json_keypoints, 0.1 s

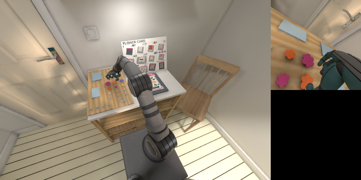R 597 145 48, -1 -1 -100, 52 85 -2, 31, tips 12 9 92, 13 70 92, 6 37 62. Base. Head -18 50. Camera 13 135 579, 61 -20 -77, -31 -95 0
{"arm": {"points": [598.1, 146.2, 168.0, 583.8, 122.7, 48.4, 610.7, 166.6, 47.6], "thumb": [12.2, 9.4, 91.6], "index": [12.9, 70.0, 92.0], "middle": [5.5, 36.8, 62.0]}, "base": [0.0, 0.0, 0.000], "head": [-0.313, 0.873]}

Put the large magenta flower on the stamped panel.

{"arm": {"points": [603.4, 194.6, 157.4, 590.6, 171.4, 37.5, 616.7, 216.5, 37.3], "thumb": [12.1, 9.2, 91.7], "index": [13.3, 69.9, 92.2], "middle": [5.5, 36.8, 62.1]}, "head": [-0.311, 0.873]}
